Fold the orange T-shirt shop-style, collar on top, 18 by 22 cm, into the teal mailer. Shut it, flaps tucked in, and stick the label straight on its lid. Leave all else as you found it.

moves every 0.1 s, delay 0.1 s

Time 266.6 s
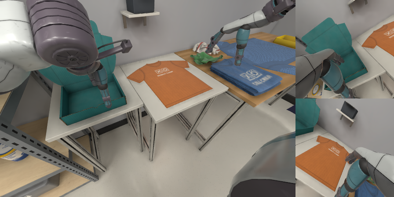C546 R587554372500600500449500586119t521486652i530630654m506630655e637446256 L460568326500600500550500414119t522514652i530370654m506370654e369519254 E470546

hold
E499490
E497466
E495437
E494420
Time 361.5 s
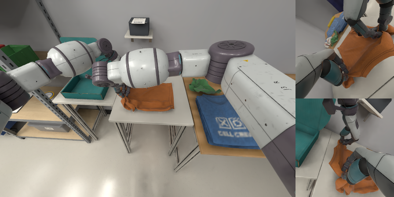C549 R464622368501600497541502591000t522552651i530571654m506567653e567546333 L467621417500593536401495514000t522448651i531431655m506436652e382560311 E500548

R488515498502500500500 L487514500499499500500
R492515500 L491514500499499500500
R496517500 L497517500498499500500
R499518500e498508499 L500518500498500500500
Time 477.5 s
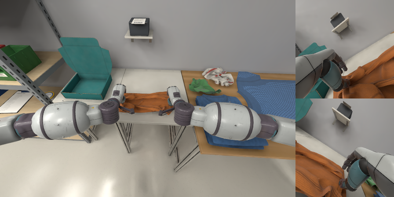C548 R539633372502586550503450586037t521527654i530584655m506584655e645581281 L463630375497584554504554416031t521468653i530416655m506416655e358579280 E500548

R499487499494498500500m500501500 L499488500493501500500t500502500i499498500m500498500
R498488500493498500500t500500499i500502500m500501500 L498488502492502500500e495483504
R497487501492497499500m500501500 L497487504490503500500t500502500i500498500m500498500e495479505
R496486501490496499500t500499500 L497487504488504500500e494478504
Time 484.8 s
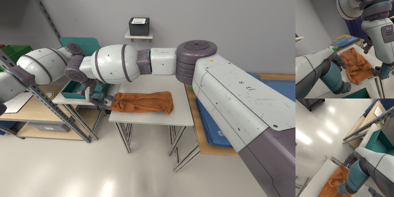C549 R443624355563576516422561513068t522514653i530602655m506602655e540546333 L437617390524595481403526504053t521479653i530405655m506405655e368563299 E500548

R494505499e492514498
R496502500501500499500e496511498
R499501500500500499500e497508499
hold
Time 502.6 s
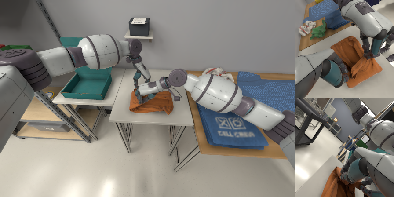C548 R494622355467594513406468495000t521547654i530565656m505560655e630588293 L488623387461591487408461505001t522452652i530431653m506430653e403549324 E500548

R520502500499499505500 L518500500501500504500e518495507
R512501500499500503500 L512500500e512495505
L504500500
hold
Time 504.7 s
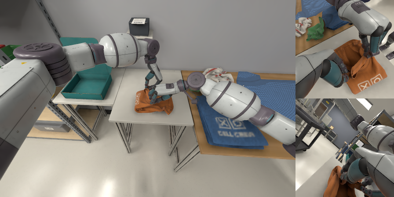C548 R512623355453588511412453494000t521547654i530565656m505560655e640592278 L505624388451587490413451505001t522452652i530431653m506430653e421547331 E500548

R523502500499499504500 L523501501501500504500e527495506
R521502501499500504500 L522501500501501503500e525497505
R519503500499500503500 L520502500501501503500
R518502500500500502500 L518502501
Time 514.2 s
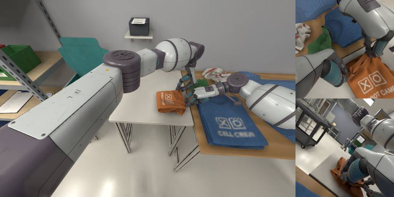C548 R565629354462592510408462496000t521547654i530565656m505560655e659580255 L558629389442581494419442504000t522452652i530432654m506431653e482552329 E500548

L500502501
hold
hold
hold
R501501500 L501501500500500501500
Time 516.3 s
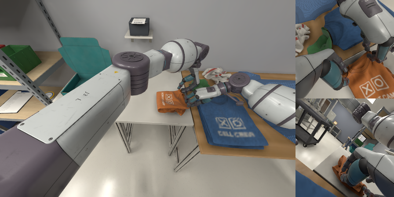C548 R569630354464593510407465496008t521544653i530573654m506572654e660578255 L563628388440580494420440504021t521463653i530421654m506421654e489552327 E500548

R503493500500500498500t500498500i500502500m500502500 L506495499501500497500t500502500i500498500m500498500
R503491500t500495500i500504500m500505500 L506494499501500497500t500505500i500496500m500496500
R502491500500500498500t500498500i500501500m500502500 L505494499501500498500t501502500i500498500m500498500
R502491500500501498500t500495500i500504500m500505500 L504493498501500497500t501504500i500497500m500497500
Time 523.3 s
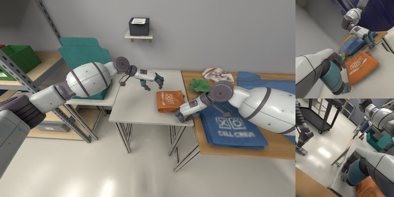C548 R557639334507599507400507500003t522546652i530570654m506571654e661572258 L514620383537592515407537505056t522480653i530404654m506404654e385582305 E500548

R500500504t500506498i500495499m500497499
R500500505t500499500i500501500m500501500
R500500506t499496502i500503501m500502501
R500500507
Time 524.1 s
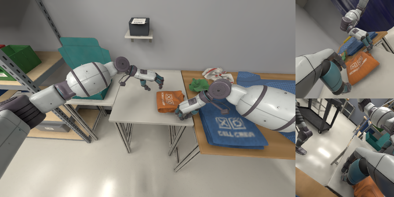C548 R557639338507599507400507500004t521546653i530570654m506570654e659574261 L514620383537592515407537505056t522480653i530404654m506404654e385582305 E500548

R500500507
R500500506
R500500504
R500499503
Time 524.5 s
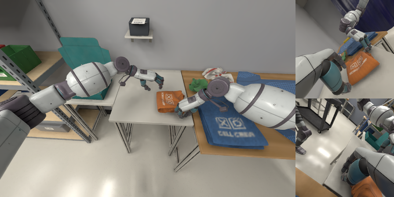C548 R557639341507600507400507500004t521546653i530570654m506570654e658575262 L514620383537592515407537505056t522480653i530404654m506404654e385582305 E500548

R499498500
R499497498
R499496495
R499494494
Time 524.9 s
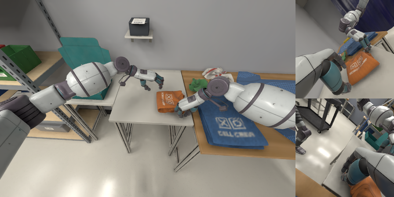C549 R557639341507599507400507500004t521546653i530570654m506570654e658575263 L514620383537592515407537505056t522480653i530404654m506404654e385582305 E500548

R499493493
R499492493
R499494494
R500496496
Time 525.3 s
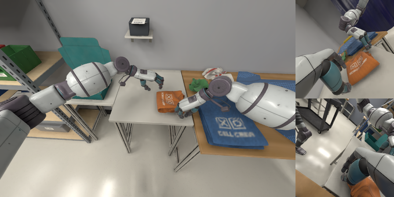C548 R556636339507599508400507500004t521546653i530570654m506570654e659573261 L514620383537592515407537505056t522480653i530404654m506404654e385582305 E500548

R500498498
hold
hold
hold
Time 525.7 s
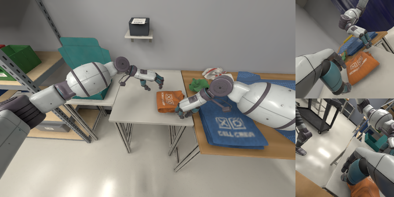C548 R556635338507599508400507500004t521546653i530570654m506570654e660573261 L514620383537592515407537505056t522480653i530404654m506404654e385582305 E500548

R499497500t500498500i500502500m500502500
R497494500500500499500
R495488500501500498500t500496500i500504500m500504500
R493485500502500498500t500499500i500502500m500501500
R491481500502500498500t500496500i500504500m500504500
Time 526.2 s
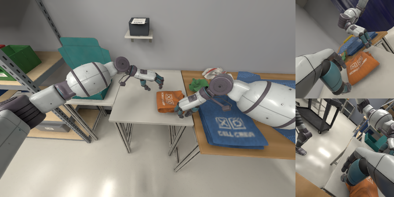C548 R555632338508599508400508500008t521543653i530572654m506573654e659572262 L514620383537592515407537505056t522480653i530404654m506404654e385582305 E500548

R489480500502500497500t500499500i500502500m500501500
R488480501502500497500t500495500i500504500m500504500e496493513
R487482501503500497500t500499500i500501500m500501500e495495513
R488486501503501497500t500495500i500504500m500504500
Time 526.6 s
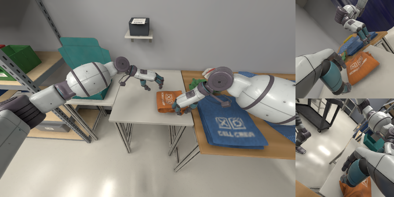C548 R551624338512599511401512500015t521541653i530576654m506576654e658571266 L514620383537592515407537505056t522480653i530404654m506404654e385582305 E500548

R487491500502501497500t500499500i500502500m500502500
R487495502502500497500t500496500i500505500m500505500 L500500500
R486498504502500497500t501499500i500501500m500501500
R485500505502501497500t501495500i500504500m500504500
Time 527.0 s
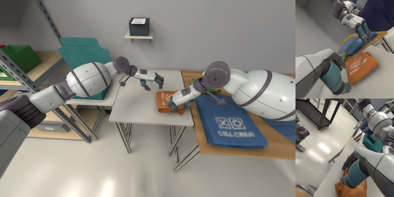C548 R546620339516598515401516502022t521537653i530579654m506579654e655571271 L514620383537592515407537505056t522480653i530404654m506404654e385582305 E500548

R483501506502501497500t500498500i500501500m500501500
R481501507502500496500t500496500i500504500m500504500
R479500508502500496500t500499500i500501500m500501500
R478500510502501496500t500496500i500504500m500504500
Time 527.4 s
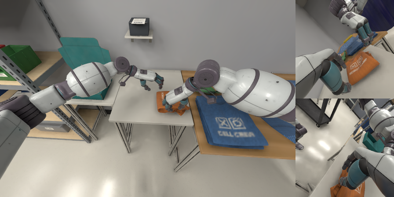C548 R540620341521596517402521503028t521533653i530582654m506582654e649574278 L514620383537592515407537505056t522480653i530404654m506404654e385582305 E500548

R478501511502501496500t500498500i500501500m500501500
R478501512502501496500t500495500i500504500m500504500
R478500512502501496500t500499500i500501500m500501500
R479500511502501496500t500496500i500504500m500504500
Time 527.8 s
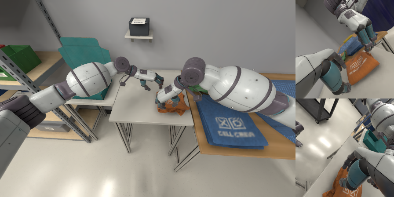C548 R531620346527594519404526505035t521530653i530585654m505585654e640577288 L514620383537592515407537505056t522480653i530404654m506404654e385582305 E500548

R479500511502500496500t500499500i500501500m500502500e479500522
R480500511502500496500t500496500i500504500m500504500
R481500511502501497500t500499500i500501500m500501500
R483501510502501497500t500496500i500504500m500504500
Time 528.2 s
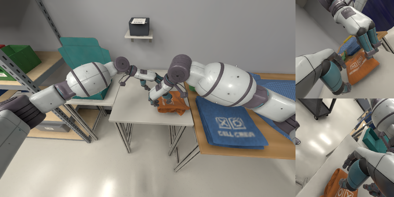C548 R523620351533592521405532506041t521527653i530589654m505589654e631577298 L514620383537592515407537505056t522480653i530404654m506404654e385582305 E500548

R485500509t500499500i500501500m500501500
R487500508501500498500t500495500i500504500m500504500
R490500506501500498500t500498500i500501500m500501500
R493500504t501495500i500504500m500504500
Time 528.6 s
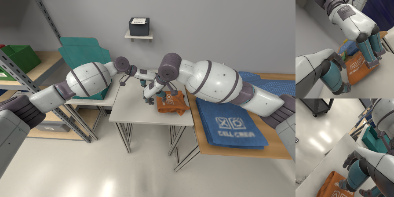C548 R516620355536591522407535508047t521524653i530592654m505592654e624578303 L514620383537592515407537505056t522480653i530404654m506404654e385582305 E500548

R496500503
R498500501
R499500500t500499500
hold
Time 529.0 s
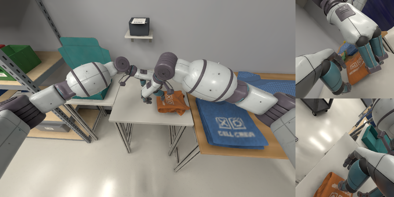C548 R514620356537590523407536508055t522520653i530596654m505596654e621578305 L514620383537592515407537505056t522480653i530404654m506404654e385582305 E500548

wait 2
R501500500 L501500500 B500501500
R503500500 L503500500 B500503500
R505500500 L505500500 B500505500
R506500500 L506500500 B500506500
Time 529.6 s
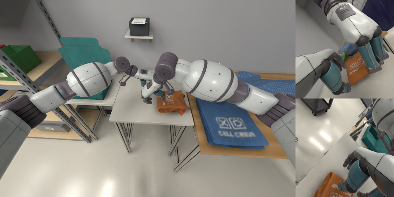C548 R515620356537590523407536508056t522520653i530596654m505596654e622578305 L515620383537592515407537505056t522480653i530404654m506404654e386582306 E500548

R507500500 L507500500 B500508500
R510500500 L509500500 B500510500
R512500500 L511500500 B500511500
R512500500 L512500500 B500512500
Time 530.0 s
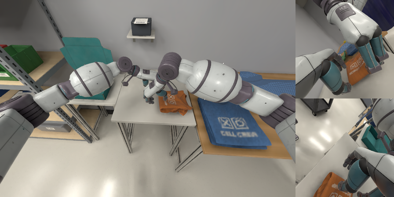C548 R519620356537590523407536508056t522520653i530596654m505596654e625578303 L518620383537592515407537505056t522480653i530404654m506404654e388582307 E500548

R513500500 L514500500 B500514500
R515500500 L515500500e510498507 B500515500
R516500500 L515500500e510497507 B500516500
R516500500 L516500500e511498507 B500516500
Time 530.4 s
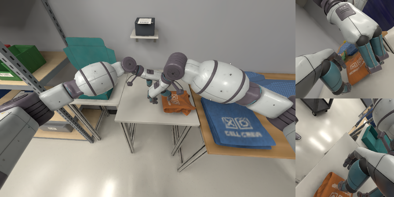C549 R524620356537590523407536508056t522520653i530596654m505596654e629577300 L524620383537592515407537505056t522480653i530404654m506404654e392582309 E500548

R517501500 L518500500e512500507 B500517500
R517500500 L518500500e512500507 B500517500
R518500501 L517500500 B500517500
R517499500 L517500500 B500517500
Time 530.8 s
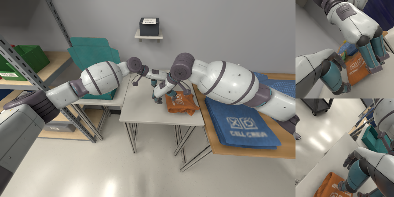C548 R531620356537590523407536508056t522520653i530596654m505596654e635576296 L531620383537592515407537505056t522480653i530404654m506404654e397582312 E500548

R517500500 L516500500 B500517500
R516500500 L516499500 B500516500
R515500500 L515500500 B500515500
R515500500 L515500500 B500515500
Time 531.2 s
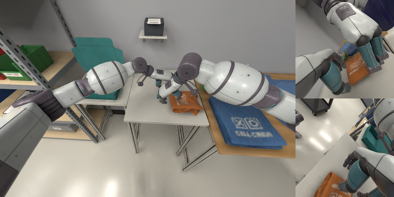C548 R538620356537590523407536508056t522520653i530596654m505596654e640575292 L538620383537592515407537505056t522480653i530404654m506404654e402582314 E500548

R514500500e509494493 L514500500 B500514500
R512500500e508494494 L512499500e508497505 B500512500
R510500501 L510500500e507497504 B500510500
R509500501 L510500500e507498503 B500509500
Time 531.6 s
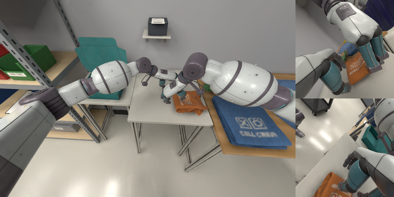C548 R544620356537590523407536508056t522520653i530596654m505596654e643572288 L543620383537592515407537505056t522480653i530404654m506404654e406582316 E500548

R509501500 L508501500e506500502 B500508500
R506500500 L506501500e504500502 B500506500
R503500500 L503500500 B500504500
R502500500 L502500500
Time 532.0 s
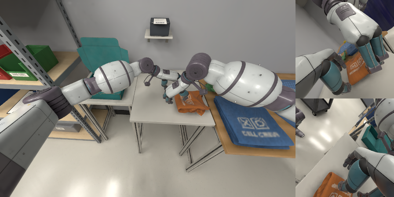C548 R546620356537590523407536508056t522520653i530596654m505596654e645572286 L546620383537592515407537505056t522480653i530404654m506404654e408582318 E500548

hold
hold
hold
hold
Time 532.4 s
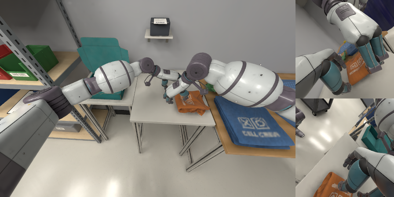C548 R547620356537590523407536508056t522520653i530596654m505596654e645572286 L546620383537592515407537505056t522480653i530404654m506404654e408582318 E500548

Rt500501500
R500501500500500499500m500499500 L500501499500500499500t500498500i500501500m500501500
R501503499t500502500i500499500m500498500 L501503499t500495500i500503500m500502500
R501506498500501497500t500503500m500499500 L501507498500501497500t500500501i499500500m501500500
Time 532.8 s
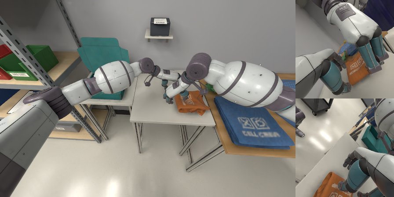C548 R547621356538590523407537508055t522520653i530596654m505596654e645572286 L547620383538591515408538505054t522479653i530404654m506404654e408582318 E500548

R501508497499501496500t500507500i500496500m500498500 L501509497500501496500t500496500i500503500m500501500
R501510497499501495500t500501500i500498500 L501512496500501496500t499500500i500501500m500501500
R501511498499501495500t500503500i500498500m500498500 L502511497500500495500t500497500i500502500
R502512497500502495500t500499500 L503513497500500495500t500493499i500505499m500503499
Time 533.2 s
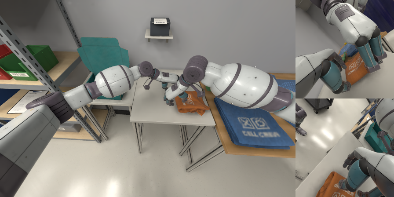C548 R548624355543588521410542509048t522524653i530593654m505593654e644573287 L547624381543589515410542507050t521476653i530407654m506406654e408587315 E500548

R502512497500502496500t500501500m500498500 L503513497500501496500t500499500i500502500m500503500
R502511497499501497500t500502500i500499500m500499500 L503511498500501497500t500499500i500501500m500501500
R502510499499500498500t500506499i500497500m500498500 L503510498t500503501m500501501
R502509500t499500500i500499500m500499500 L502509499500500499500
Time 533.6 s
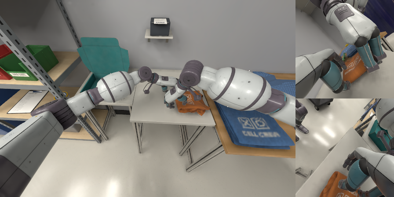C548 R549629354548586520412547510046t522526653i530592654m505592654e642574288 L549628380548587514412547507044t521474653i530409654m506408654e409594312 E500548

R501508500 L502508499t500501500
R502507500t500497500 L502508499
R502506500 L502507500e502501500
R502506500t500499500 L501507501e502501500
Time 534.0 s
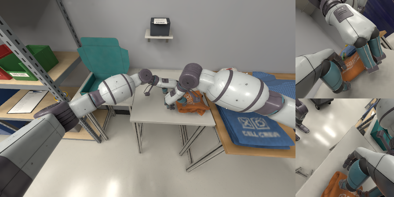C548 R549632354548585520412547510045t521525653i530591654m505591654e642576287 L550632380548586514412548507045t521475653i530409654m506409655e410596311 E500548

R501507500 L501506501e502502500
R501507500 L502506500e502503499
R502506500 L502506500e502503499
R502504500 L502504500e502502499
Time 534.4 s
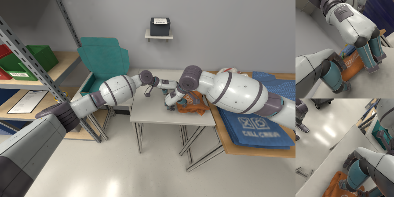C549 R550635354548585520412547510046t521525653i530591654m505591654e642576286 L550634380548586514412548507045t521475653i530409654m506409655e411597311 E500548

R502504499t500502500i500499500m500499500 L501504499t500499500i500501500m500502499e501502499
R501502500 L501503500t500498500i500501500m500501499e501501499
R501502500t500507499i500497500m500498500 L501504500t501494499i500503499m500503499e501502500
R501502501t500502500i500498500m500497500 L502504500t501487498i500508499m500505499e502502500
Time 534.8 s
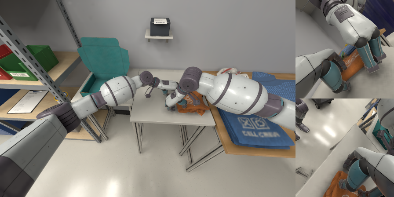C548 R551636354548585520412547510043t521526653i530590654m506590654e643577286 L551635380548587514412548507042t521473653i530410654m506410654e412598311 E500548

R502503500t500502500i500499500m500499500 L502504500t501486497i500509498m500505499e502502499
R502501501t501509498i500494499m500496499 L502502500t502482496i500513498m500507499e502501499
R501502500t500501500i500498500m500497500 L501502500m500507499e502502500
R501502500t500502500i500497500m500496500 L501502500t499511503i500493502m500498501e501502500
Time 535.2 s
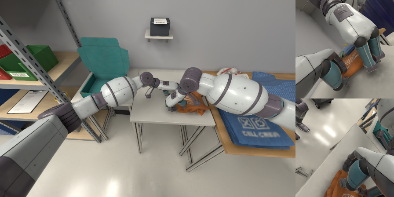C548 R551637354548585520412547510032t522533652i530586654m506586654e643577285 L551637380548587514412548507014t523455649i530422652m506417653e413598311 E500548

Ri500500501m501500500 L501502501t498513505i500493503m500499502e501501500
R502501501t501510498i500494499m500498499 Lt499510504i500495502m500498502e502500500
Rt501515497i500491498m500496499 L501503500t500497500i500505500m500502500
R502502501t502521494i500487496m500493498 L501504500t501487496i500512497m500506498
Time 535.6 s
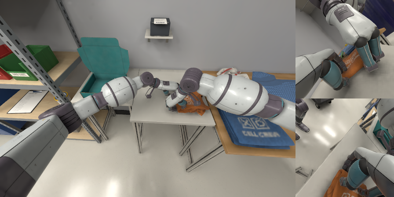C548 R552637354548585520412547510025t522537652i530582654m506584654e643577285 L552637381548586514412548507024t522461653i530417655m506417655e413598311 E500548

R501502501t499494502i500502501m500500501 L502504500t501486496i500512497m500507498
Rt499491504i500503503m500499502 L502502501t501485495i500511497m500507498
R501501500t499492504m500498502 L501501500t500495499i500504499m500503500
R501501500t500500501i500497500m500496500 L501501500t500501501i500501500m500500501
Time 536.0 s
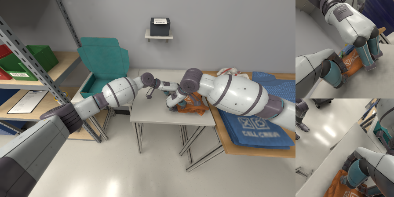C549 R552638354548585520412547510022t522538653i530579655m506581655e643577285 L552638381548586514412548507003t523449649i530427652m506424652e414599310 E500548

Rt500506499i500496499 L501502500m500500501
R501502501t501516496i500490497m500495498 Lt500499500i500503500m500502500
Rt502522493i500486496m500493498 Lt500498500
Rm500494498
